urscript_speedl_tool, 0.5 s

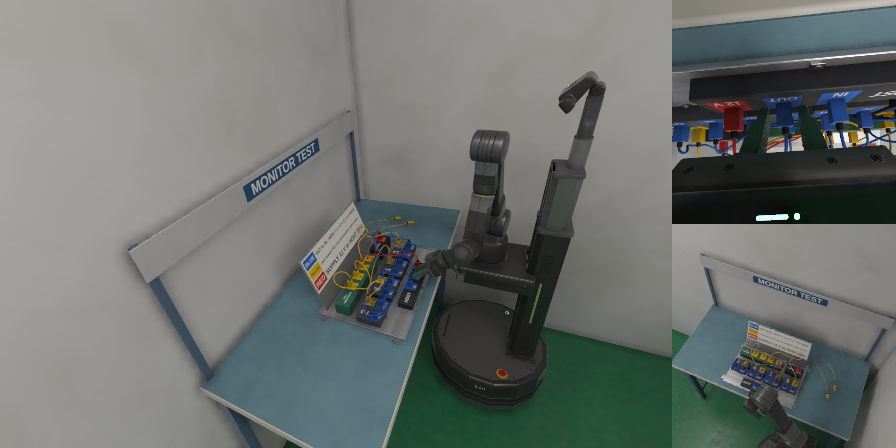R 213 868 969, -68 65 34, -45 0 -89, 32. Base. Camera 920, -7 52 85, 99 13 0

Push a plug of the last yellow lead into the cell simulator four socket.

speedl(in_tool([-0.016, -0.008, -0.082, 0.01, 0.06, -0.01]), a=5)
rq_move(174)
set_base([0.000, 0.000, 0.000])
